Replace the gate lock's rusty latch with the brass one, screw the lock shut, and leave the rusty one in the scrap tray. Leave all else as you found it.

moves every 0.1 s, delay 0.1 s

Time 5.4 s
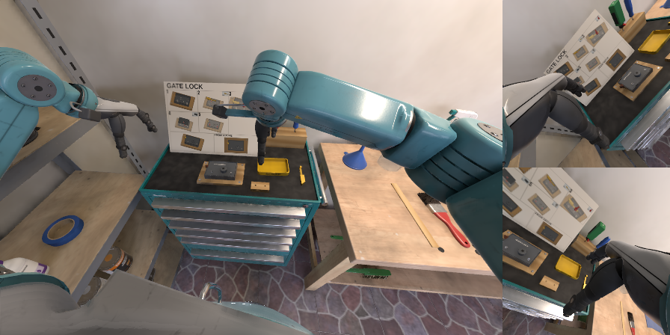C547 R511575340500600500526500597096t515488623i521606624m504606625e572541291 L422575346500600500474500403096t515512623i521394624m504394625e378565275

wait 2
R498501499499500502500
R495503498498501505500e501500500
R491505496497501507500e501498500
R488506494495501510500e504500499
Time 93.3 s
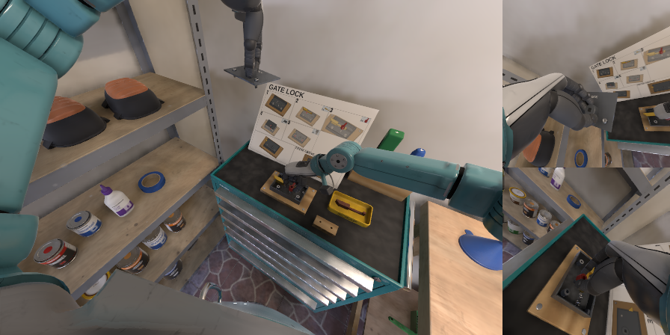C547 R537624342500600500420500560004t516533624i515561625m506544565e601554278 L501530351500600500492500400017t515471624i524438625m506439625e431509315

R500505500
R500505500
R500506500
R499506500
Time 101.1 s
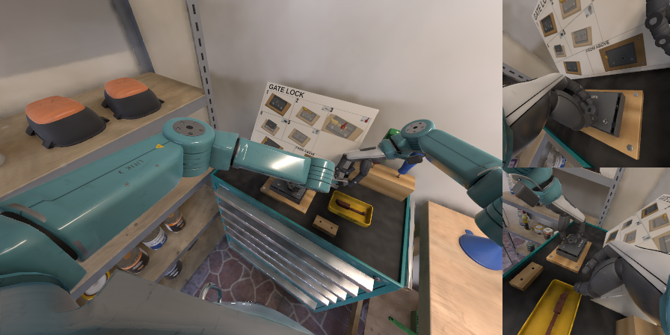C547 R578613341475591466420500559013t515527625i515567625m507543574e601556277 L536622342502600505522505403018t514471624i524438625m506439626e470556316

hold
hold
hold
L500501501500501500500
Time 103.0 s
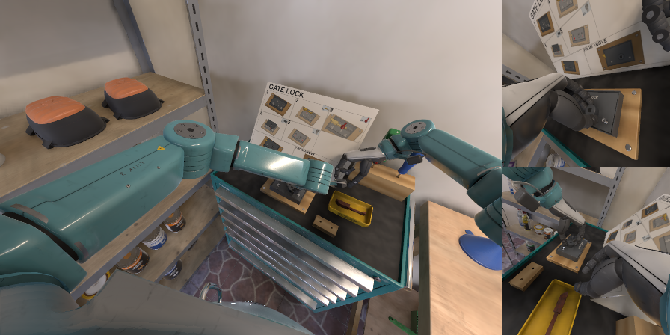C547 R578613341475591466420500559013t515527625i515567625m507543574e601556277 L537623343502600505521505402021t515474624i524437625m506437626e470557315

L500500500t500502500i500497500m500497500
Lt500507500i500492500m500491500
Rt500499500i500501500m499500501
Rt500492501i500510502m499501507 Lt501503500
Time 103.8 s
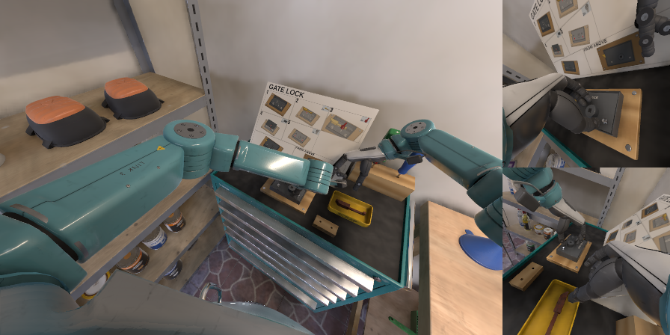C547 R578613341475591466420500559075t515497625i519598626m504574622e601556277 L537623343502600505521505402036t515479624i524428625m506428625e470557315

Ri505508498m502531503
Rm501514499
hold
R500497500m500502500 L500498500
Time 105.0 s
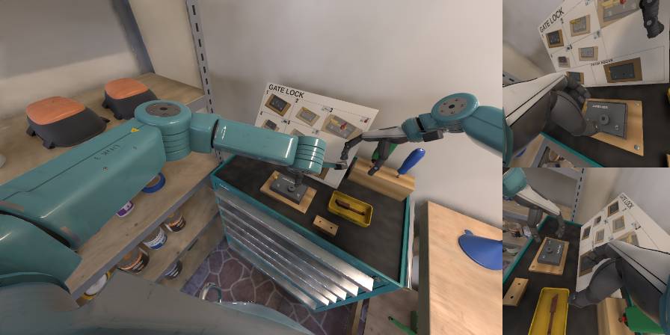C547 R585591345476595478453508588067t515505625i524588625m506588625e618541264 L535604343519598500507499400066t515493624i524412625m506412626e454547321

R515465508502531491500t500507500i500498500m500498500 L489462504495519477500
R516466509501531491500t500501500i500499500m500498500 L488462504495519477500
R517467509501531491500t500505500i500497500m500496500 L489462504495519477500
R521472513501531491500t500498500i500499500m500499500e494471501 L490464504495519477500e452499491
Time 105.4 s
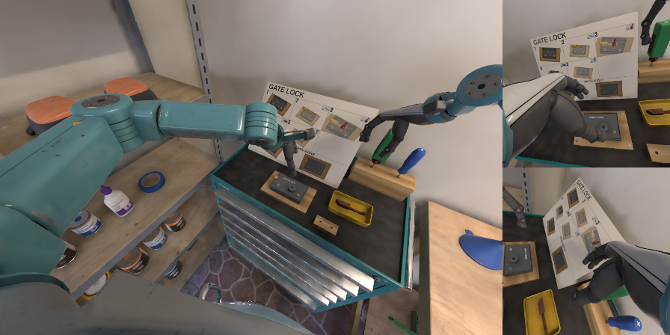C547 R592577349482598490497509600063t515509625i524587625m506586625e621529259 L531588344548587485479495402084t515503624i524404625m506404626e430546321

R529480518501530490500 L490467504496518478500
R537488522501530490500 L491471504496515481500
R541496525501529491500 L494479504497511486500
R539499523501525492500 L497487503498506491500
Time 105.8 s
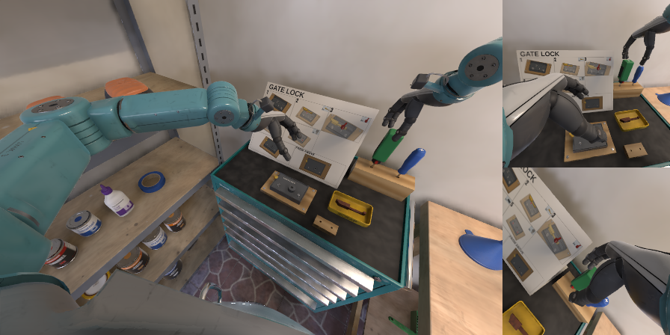C547 R606571358492600497540505591063t515507625i524586625m506586625e615522265 L528575344564571469457499410084t515503624i524404625m506404626e417546317

R529501517501518494500
R517501510500511496500 L500499500
R508501505500505498500
hold
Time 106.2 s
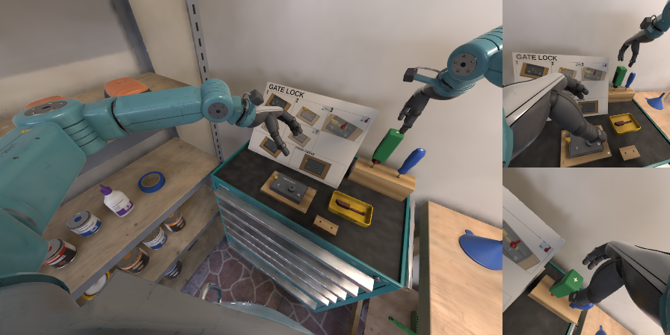C547 R615571363498600499557502582064t515507625i524586625m506586625e610522270 L528573345565568467455500411084t515503624i524404625m506404626e416547317

R500501500
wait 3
Li500499500
Lt500502500i498497500m499510499
Lt500505500i495494500m498534486
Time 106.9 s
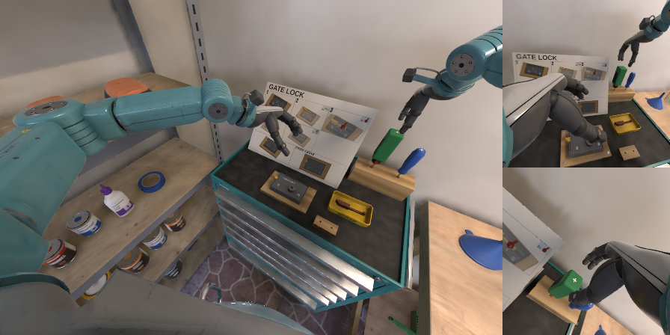C547 R615571363498600499557502582064t515507625i524586625m506586625e610522270 L528574345565568467455499411084t515503624i523403625m506406625e416547317

Lt500508499i493492499m499549463
Lt500507498i493494498m501538456
Lt500504499m501518465
Li498498499m501505483
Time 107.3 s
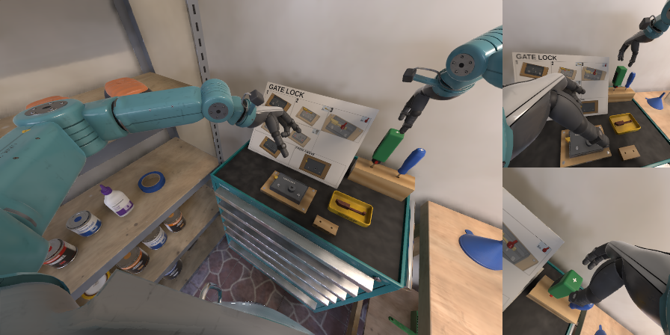C547 R615571363498600499557502582064t515507625i524586625m506586625e610522270 L528574345565568467455499411071t515511623i516396624m506455582e416547317

Lm500502493
hold
R500501500
R499506501
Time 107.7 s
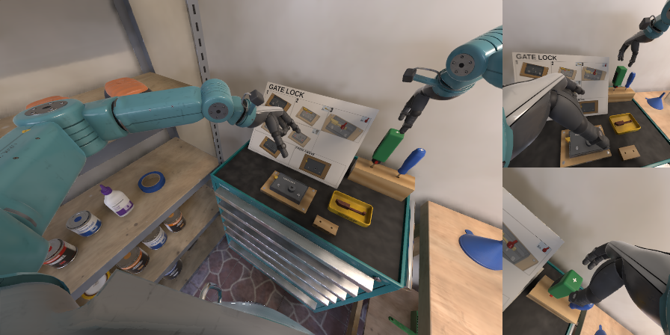C547 R615571363498600499557502582064t515507625i524586625m506586625e610522270 L528574345565568467455499411071t515512623i515396624m506457575e416547317

R499512501
R499520501500501500500e499504503
R500527501
R499533501
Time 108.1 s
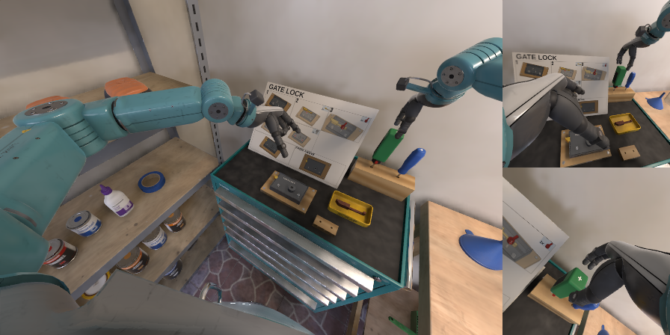C547 R615579363498600499557502582064t515507625i524586625m506586625e610525271 L528574345565568467455499411071t515512623i515396624m506457575e416547317

R500535500499500500500
R500534500
R499529500
R499521499
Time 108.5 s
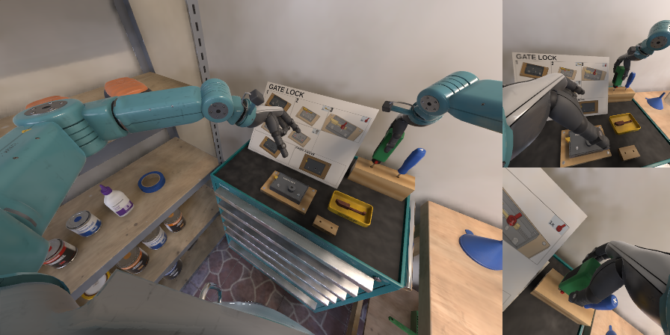C547 R614593363498600498557503582064t515507625i524586625m506586625e610531272 L528573344565568467455499411071t515512623i515396624m506457575e416547317

R500513499
hold
hold
R500500500i500499500m500499500
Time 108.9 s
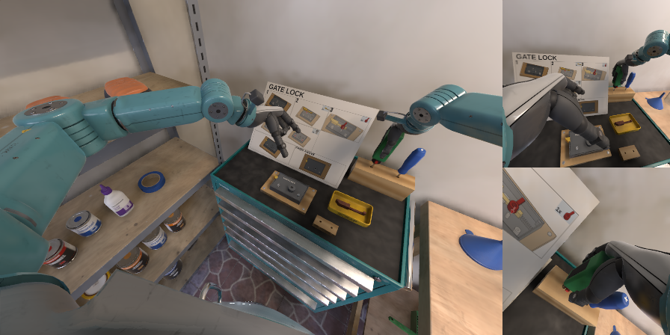C547 R615596363498600498557503582064t515507625i524586625m506586625e610533272 L528573345565568467455499411071t515512623i515396624m506457575e416547317

Rt500506500i500494500m500493500
Rt500511500i500488500m500488500
Rt500511500i500488500m500488500
Rt500510500i500488500m500488500
Rt500510500i500495500m500495500
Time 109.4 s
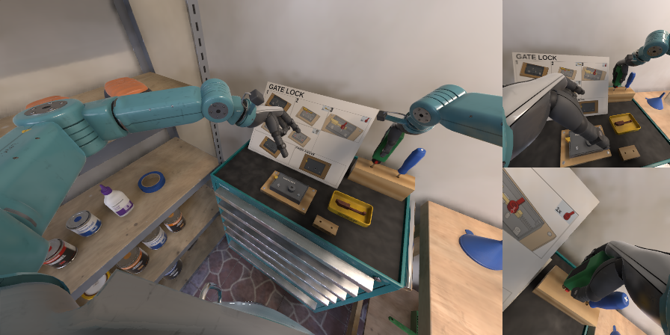C547 R614596363498600498557503582040t515518625i524574626m506573626e610533272 L528573345565568467455499411071t515512623i515396624m506457575e416547317

Rt500500499i500499500m500499500
Rt501513497i499492498m500493497
Rt502525492i498485496m499486494
Rt503532490i498482495m499483493
Rm499484494
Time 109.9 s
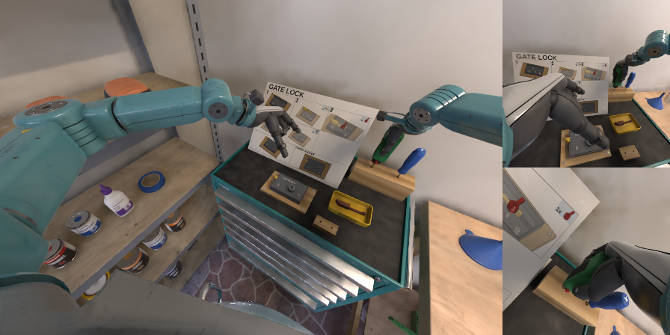C547 R614596363498600498557503582036t515521624i524572625m506572625e610533272 L528573345565568467455499411071t515512623i515396624m506457575e416547317

Rt503533489i498481495m500482494
hold
hold
hold
R500493500t503532490i498482495 L500500500500501499500t500499500i500502501
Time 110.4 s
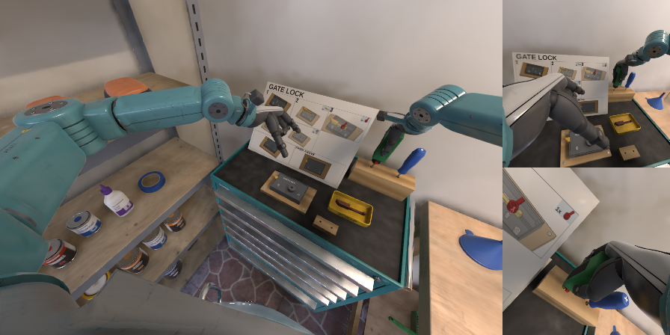C547 R615596363498600498557503582036t515521624i524572625m507572625e610533272 L528573345565568467455499411071t515512623i515396624m506457575e416547317

R500484500 Lt500496501i500506501
R500470501t503530491i498483496m499483495 L500500500501500500500t500495501
R500458501t502529491m499484494e498480498 Lt500492501i500505500
R499453498501500501500i498484496e500476495 L500500499t500488502i500508502m500500499
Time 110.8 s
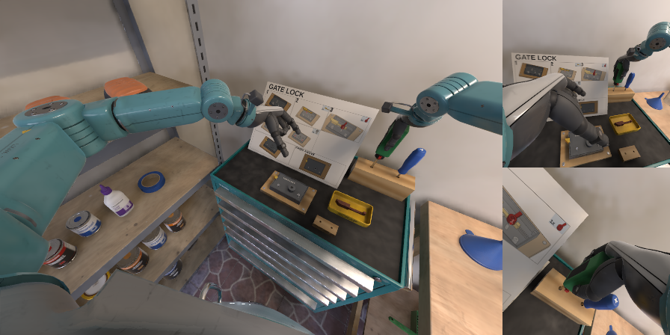C547 R615586363498600498557503582036t515521624i524572625m507571625e610529271 L528574345565568467455500411062t515507624i515403625m506457575e416547317

R496455494501500502500t502528492m499485494 Lt500497500i500501500
R490466484502499504500t502527493i498485497m499485495 Lt500495501i500507501
R482475474504498506500t502526493m499486495 Lt500488501i500514500m501500497
R472488465506497509500i498486496 Lt500502499i500497499m501500500
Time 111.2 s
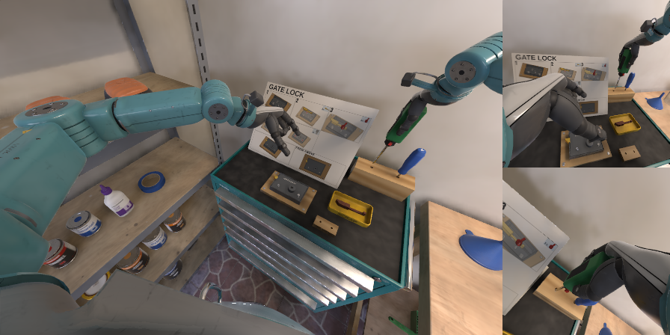C547 R610571357493600502556503583036t515520624i524571626m507571625e615521264 L528574344566568467455500411049t515498625i515412627m506457573e416547316

R462497463507496510500t502525493i499486496m499487495e525497465 Lt500505499m500500501
R453504469507496510500t502524494i499487497e517500475
R447507476506497510500t502525493e509501486
R443509482505497510500t502527492i498486496m499486495
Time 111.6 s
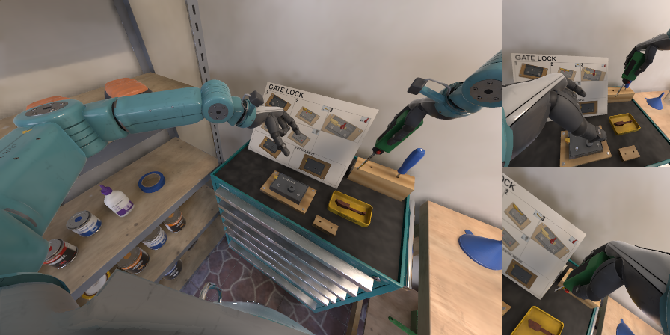C547 R591572345479597511552501586036t515520624i524572626m506571625e623521253 L528574345566568467455500411057t515502625i515404625m506457574e416547317

R442510485505497509500
R441510486505497509500i498485496
R442509486505497509500t503528492m500485495e494505512
R445509486505497509500t503529491i498484496e492505514
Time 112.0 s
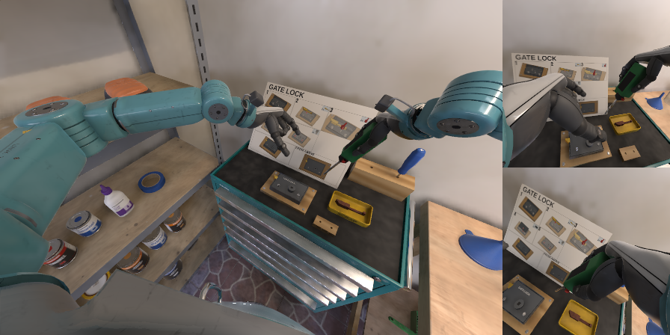C547 R567576339467593517548501588036t515520624i524572625m506571625e622523256 L528574345566568467455500411057t515503625i515404625m506457574e416547317

R449507488505497508500t503530491m500484494e490505516
R462506491503498506500e492504513
R475504494502499504500t503529491i499484496
R488501497
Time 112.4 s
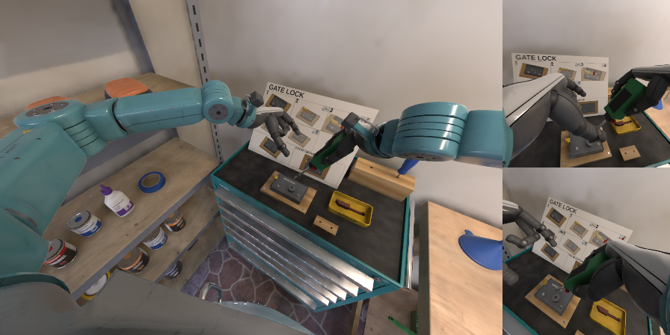C547 R550579335458588521546500589036t515520624i523572625m506571625e618525261 L528574345566568467455500411057t515503625i515404625m506457574e416547317

hold
hold
Rt503528492i498485496m499485495
hold
L503503498
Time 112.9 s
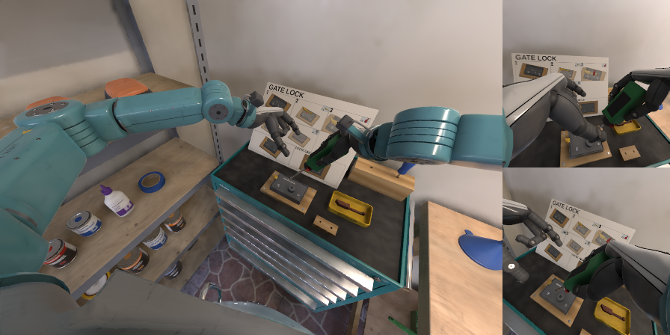C547 R549579335458588521545500589036t515520624i524571625m506571625e618525262 L528574345566568467455500411057t515503625i515404625m506457574e416547317

L509509496
Rt503527493 L517517493
L523524490500499500500
L526527488500498500500
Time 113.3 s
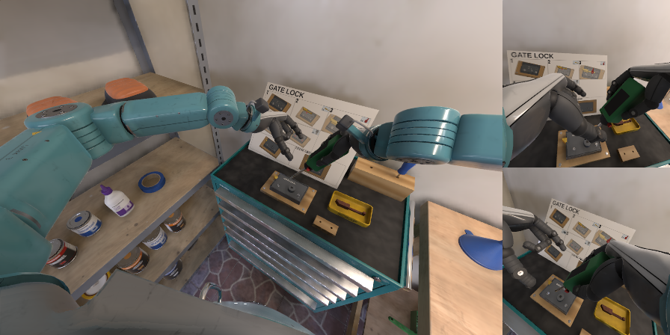C547 R549579335458588521545500589036t515520624i524571625m506571625e618525262 L533579342565568467455500411057t515503625i515404625m506457574e421551318

L524525488
L516519487
Rm500486495 L506512485
L498505484e496505498
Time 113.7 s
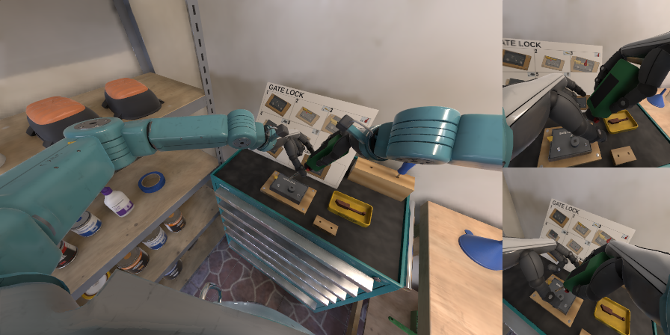C547 R549579335458588521545500589036t515520624i524571625m506571625e618525262 L541589337566568468456500410057t515503625i515404625m506457574e427558318

L494501484e492502498
L495500488
Li500503501
L500498505i500503501
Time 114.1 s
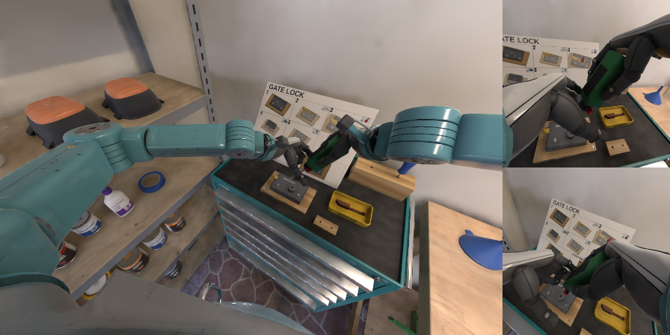C547 R549578335458588521545500589036t515520624i524571625m507571625e618525262 L540589332566568468456500410058t515503625i515402625m506457574e425559317

L501495514
L494487520
L483477521
L477473519i500499500
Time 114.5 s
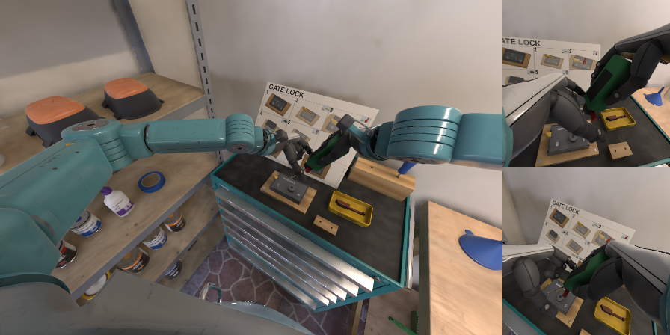C547 R549578335458588521545500589036t515520624i524571625m507571625e618525262 L538585338566568468456500410057t515503625i515404626m506457574e423554318

R499499499 L479477514
L487485508
L494494503
L499499501
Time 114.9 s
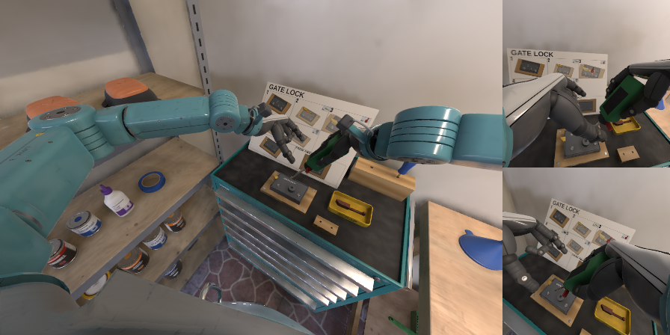C547 R549578335458588521545500589036t515520624i524571625m507571625e618525262 L531577343566568468456500410058t515503625i515403626m506457574e418549317

hold
hold
L497504501501503501500t500498500i500502500
R499499500 L493508504502506501500t500492500i500507500e496496499
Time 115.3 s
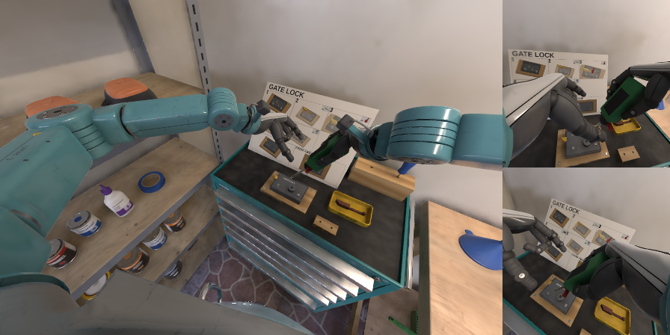C547 R549578335458588521545500589036t515520624i524571625m507571625e618525262 L531577343566568468456500410058t515503625i515403626m506457574e418549317

R496500502499501498500 L488512508503510502500t500489500i500511500
R490500505497502495500 L483516511505513503500t500489500i500510500
R482500510495503491500 L480520513506516504500t500489500i500510500
R475500514493505487500 L479522514506518505500t500490500i500511500
